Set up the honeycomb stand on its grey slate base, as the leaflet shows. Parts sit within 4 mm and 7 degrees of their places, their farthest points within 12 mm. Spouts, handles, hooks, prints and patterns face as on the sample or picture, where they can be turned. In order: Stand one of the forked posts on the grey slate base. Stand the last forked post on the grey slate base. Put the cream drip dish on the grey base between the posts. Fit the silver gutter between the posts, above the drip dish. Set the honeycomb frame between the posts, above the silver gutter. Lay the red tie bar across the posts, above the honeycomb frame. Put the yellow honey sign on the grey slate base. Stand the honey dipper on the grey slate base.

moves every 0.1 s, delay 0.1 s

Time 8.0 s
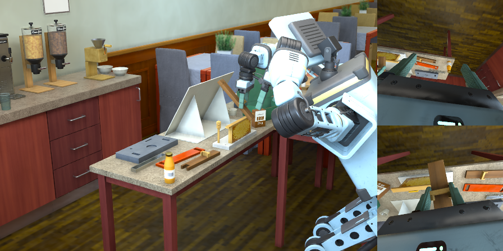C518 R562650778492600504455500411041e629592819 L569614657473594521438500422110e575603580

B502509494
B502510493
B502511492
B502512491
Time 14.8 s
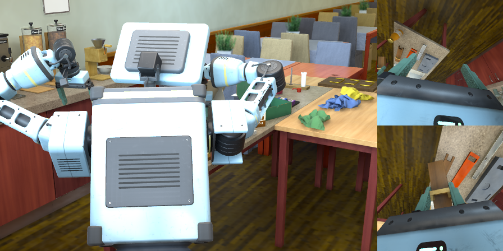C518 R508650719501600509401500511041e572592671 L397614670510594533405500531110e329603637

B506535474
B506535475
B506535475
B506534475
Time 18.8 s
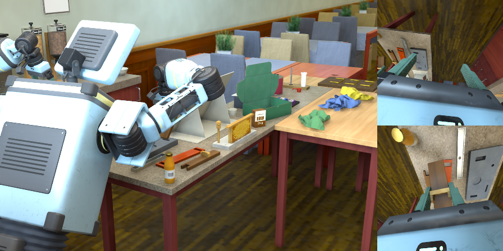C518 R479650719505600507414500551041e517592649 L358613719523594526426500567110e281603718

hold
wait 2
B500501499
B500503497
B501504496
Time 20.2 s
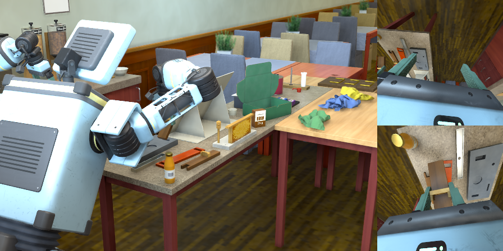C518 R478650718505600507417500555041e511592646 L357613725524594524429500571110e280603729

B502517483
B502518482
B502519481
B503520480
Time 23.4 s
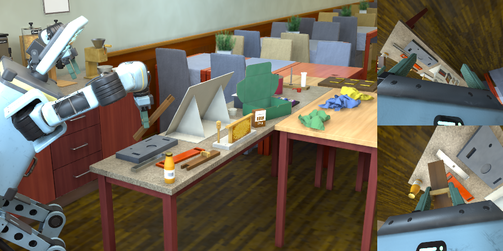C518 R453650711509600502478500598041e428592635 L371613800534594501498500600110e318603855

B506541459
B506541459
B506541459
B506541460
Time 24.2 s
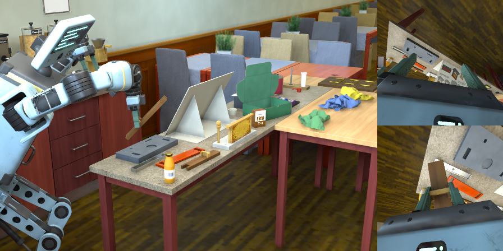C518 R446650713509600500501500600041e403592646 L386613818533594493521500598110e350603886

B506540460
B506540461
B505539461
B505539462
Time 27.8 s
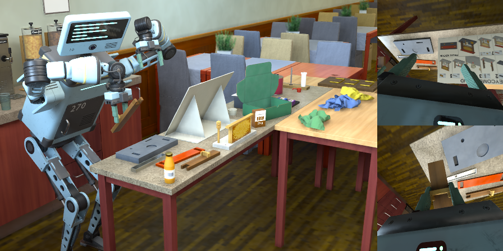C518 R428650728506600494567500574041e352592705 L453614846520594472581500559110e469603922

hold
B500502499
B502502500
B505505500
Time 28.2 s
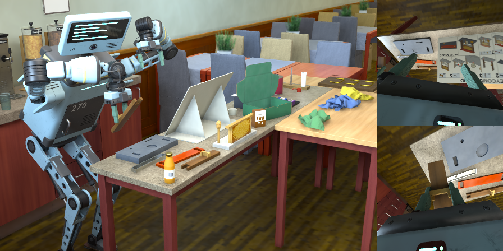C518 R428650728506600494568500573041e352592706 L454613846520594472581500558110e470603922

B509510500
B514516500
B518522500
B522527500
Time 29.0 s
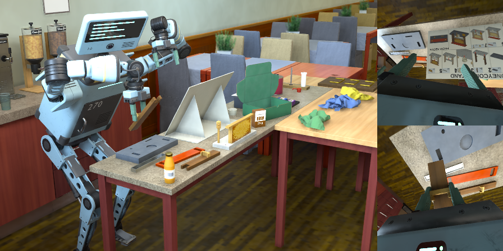C518 R451650734506600494568500573041e378592713 L478613852520594472581500558110e496603929

B531536500
B530535500
B528534500
B526532500
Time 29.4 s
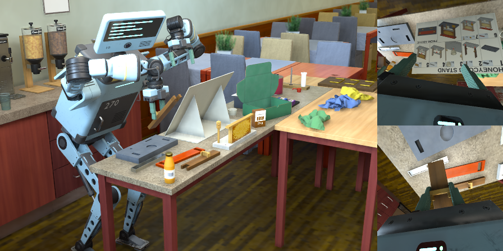C518 R471650739506600494568500573041e397592718 L498614857520594472581500558110e515603934

B524528500
B521524500
B517520500
B512515500
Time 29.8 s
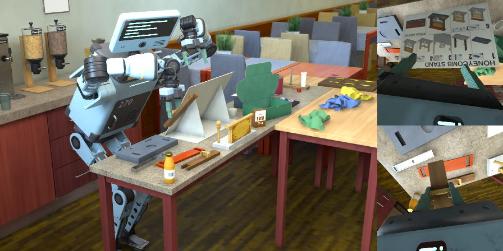C518 R487650743506600494568501573041e411592721 L513614861520594472581500558110e529603937

B507509500
hold
hold
hold
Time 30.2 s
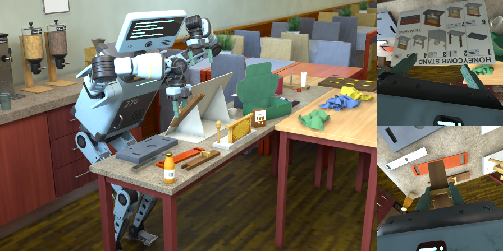C518 R491650744506600494568501573041e414592722 L517614862520594472581500558110e532603938

hold
hold
hold
hold
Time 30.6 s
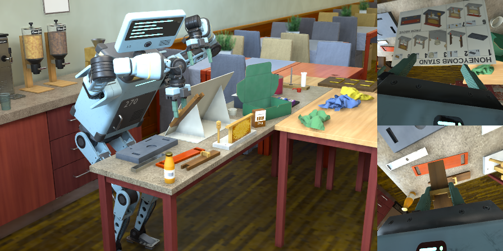C518 R490650744506600494568500573041e414592722 L517614862520594472581500558110e532603938

R500498500500498500500
R500496501500495499500
R501494502498488497500
R501494503495481494500
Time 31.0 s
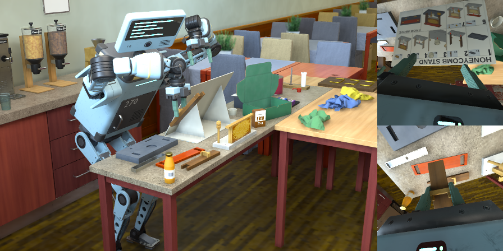C518 R490649744508599494561500579041e413592722 L517614862520594472581500558110e532603938

R500495507494476491500
R499496512495474489500
R498497516496473487500e480510491
R496498519497472487500
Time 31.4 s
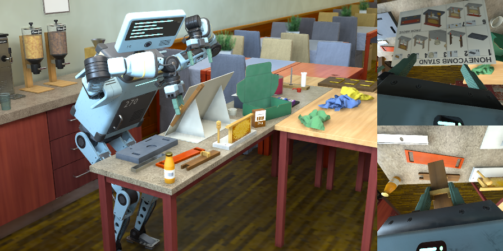C518 R490647750530595494521500598041e406593719 L517614862520594472581500558110e532603938

R494501523499472487500
R493503526500473486500
R491506528502473485500
R489509530503473486500
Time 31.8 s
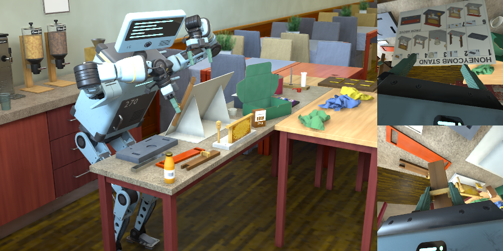C518 R487649760547588508485499599041e396600715 L517614862520594472581500558110e532603938

R487512532505473486500e477528491
R485514533506473486500e479530493
R483518533507473488500e481530494
R481521534508473490500
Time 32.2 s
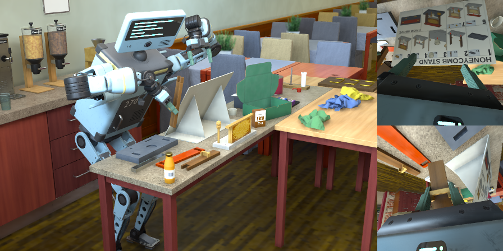C518 R481655775555576536446499584041e387612712 L516613862520594472581500558110e532603938

R480527533507472492500
R479531530505473495500
R482530523503480497500e503513498
R488526515502489498500e503507499
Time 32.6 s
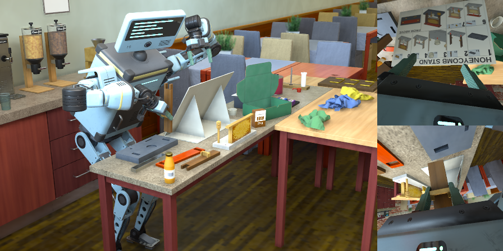C518 R472669788543567561419499558041e385621711 L517614862520594472581500558110e532603938

R494520508502495499500e504505500
R497515503e501503499
R499508500
hold
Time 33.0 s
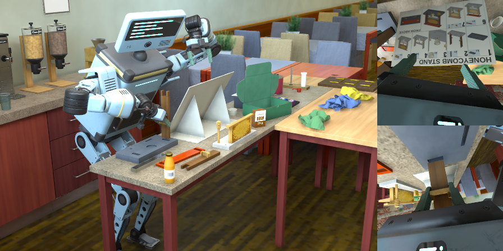C518 R471674789541566563417498556041e386622711 L517614862520594472581500558110e532603938

hold
hold
R500500500
R500501501
R501503502500499499500
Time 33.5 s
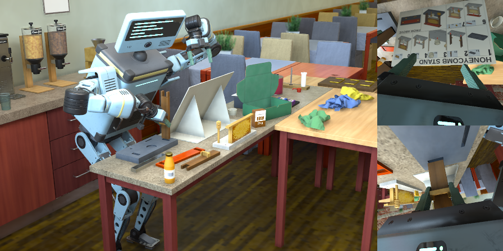C518 R471674789541566563417498556041e387622711 L517614862520594472581500558110e532603938

R501504502
R500505501
R500505500
R500505500e502497500
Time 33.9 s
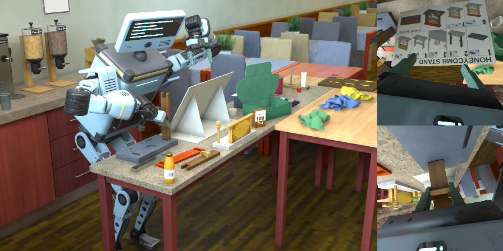C518 R471676790541565563417499555041e387623711 L517614862520594472581500558110e532603938

R500506500e504496501
R500509500e503498500
R501511500e505500500
R502510500
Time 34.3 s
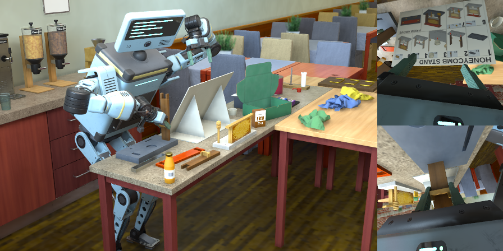C518 R471678790541565564417499555041e388622711 L516614862520594472581500559110e532603938

R501506500
R501506500
R501507500
R501507500
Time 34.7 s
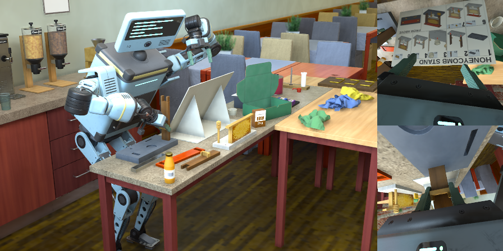C518 R471681790541565564417499555041e389622711 L516613862520594472581500558110e532603938

R501507500
R501507500
R501509500
R501512500
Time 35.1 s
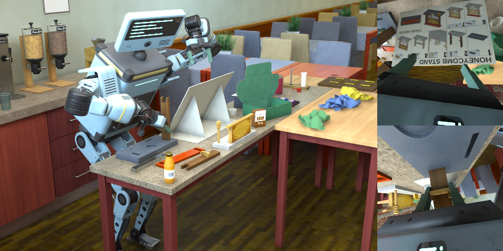C518 R471681790542565564416499555041e389623711 L516613862520594472581500558110e532603938

R501514501
R501500500500500500500
hold
hold
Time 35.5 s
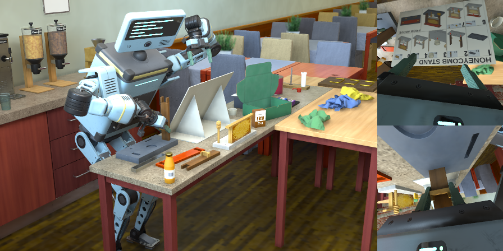C518 R471681790541565564416499555041e388623711 L517614862520594472581500558110e532603938

R501500500499500500500
hold
hold
R500500500500500500500
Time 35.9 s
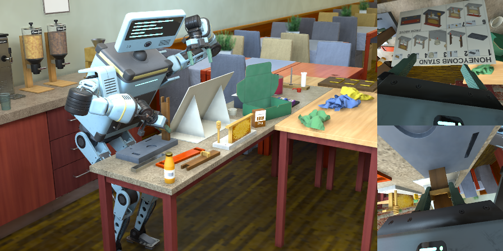C518 R471681790541565564416499555041e389622711 L517613862520594472581500558110e532603938

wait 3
R500500500500500500510
R500500500500500500508
hold
hold
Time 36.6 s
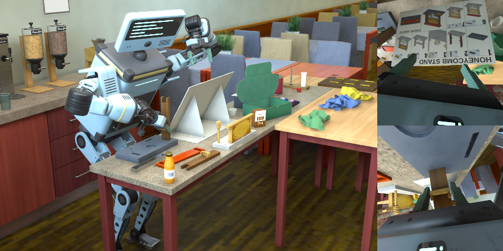C518 R471681790541565564416499555049e389622711 L517613862520594472581500558110e532603938

hold
R498496496
R494491490499500500518
R488481479497500501500
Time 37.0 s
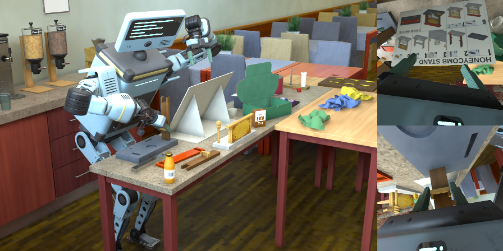C518 R469678787541566563416499555062e386622711 L517614862520594472581500558110e532603938

R484471469495500503500
R486467466493501505500
R493469466491503507500
R501476471491510507500
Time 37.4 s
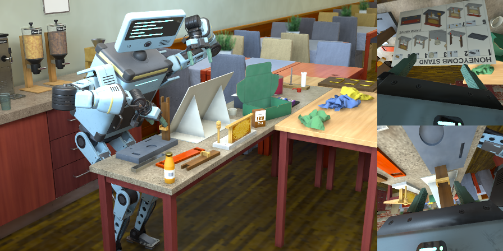C518 R464666774538574556418499557067e373617713 L516613862520594472581500558110e532603938

R506483476491518507500
R509487478492525508500
R512489479492529509500e510483500
R514492481493530510500
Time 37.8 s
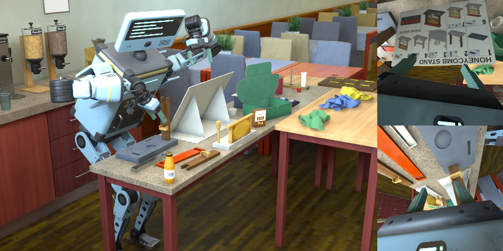C518 R468660764543585532442499581067e374610714 L516613862520594472581500558110e532603938

R514494483495530510500
R513496484496530510500
R512498485497530511500
R512499487498530512500e533480505
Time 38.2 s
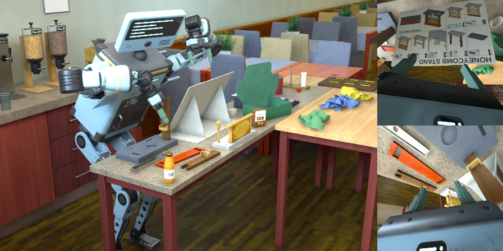C518 R473658757537593507483499598067e386599715 L516613862520594472581500558110e532603938

R511501488499530512500e534482507
R511502489501530512500e533483509
R511502490503530512500e531485509
R511503491504530512500e530489509
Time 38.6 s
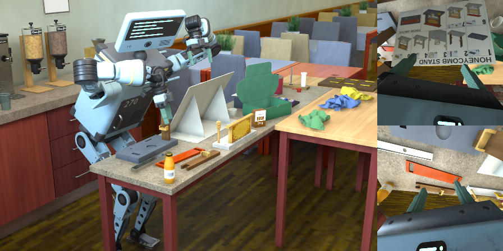C518 R478659752519598495528499596067e400592719 L517613862520594472581500558110e532603938

R510505492505529512500e528494508
R510506493506529511500e525498507
R511505494507529510500e523502505
R512506495509529510500
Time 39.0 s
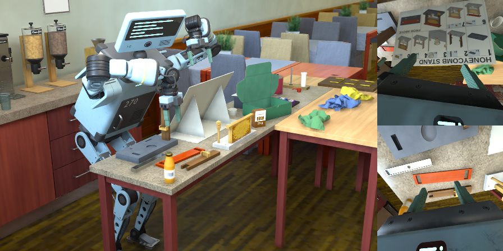C518 R483661749501600499567500575067e412591722 L517613862520594472581500558110e532603938

R512507496511529509500e518511501
R513508496511528507500e513520496
R514508496512528506500e509520495
R515508496513528505500e507517496
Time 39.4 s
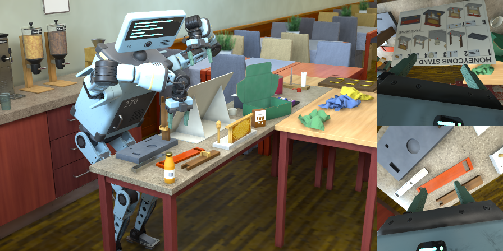C518 R489664747492598518592500539067e418598721 L517613862520594472581500558110e532603938

R516508497514528504500
R517509497515528502500
R518510497515528501500
R519511496515528499500
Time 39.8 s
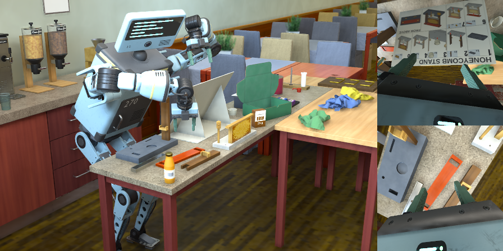C518 R497669745503590543600501492067e419605719 L517614862520594472581500558110e532603938

R521511497516528498500
R522511497516527496500
R523512495515527494500
R522512495514525492500
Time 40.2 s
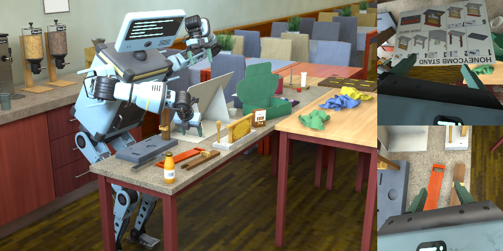C518 R505673744526579556590501457067e416613716 L517614862520594472581500558110e532603938

R521512496513523492500
R522514496511515492500
R522518496510506492500
R517519497507502494500
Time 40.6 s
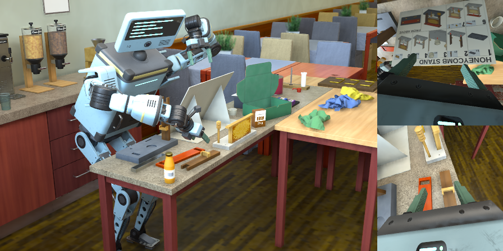C518 R515680742547564560578501438067e415623714 L516613862520594472581500558110e532603938

R510516499
R504509500501500499500
hold
hold
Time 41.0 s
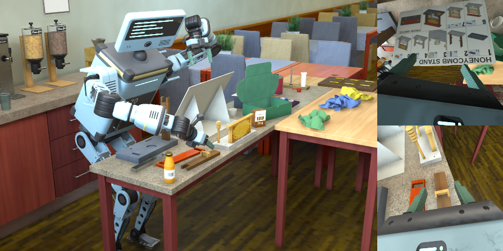C518 R517684742549561562578501437067e417628715 L517613862520594472581500558110e532603938

hold
R499508500
R499517500
R499525500499500500500
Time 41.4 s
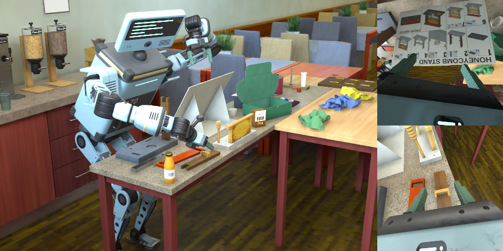C518 R517689742549561562578501437067e417630715 L516614862520594472581500558110e532603938

R500528499
R500524500
R500516500500501500464
R500507500
